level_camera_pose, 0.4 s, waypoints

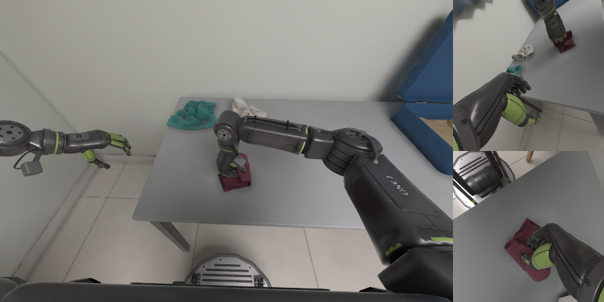R 51 515 335, 62 77 17, -74 64 -21, 7, tips 16 37 124, 20 60 126, 4 59 125, -13 54 122, -28 55 109. L -360 433 329, 16 98 12, -77 20 -61, 60, tips 15 -10 125, 21 -84 126, 4 -84 125, -12 -85 121, -28 -87 109. Base. Head 1 50. Camera 1332, 0 77 64, 100 0 0
R513629334562577517426564479007t500500500i500500500m500500500r500500500l500500500 L410608332516598512423520439060t500500500i500500500m500500500r500500500l500500500 B500500500 E500500

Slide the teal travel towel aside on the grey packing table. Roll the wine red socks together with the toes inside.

R515630334542590511413544476000t501515495i500491497m500496498r500499500 Lt500501500
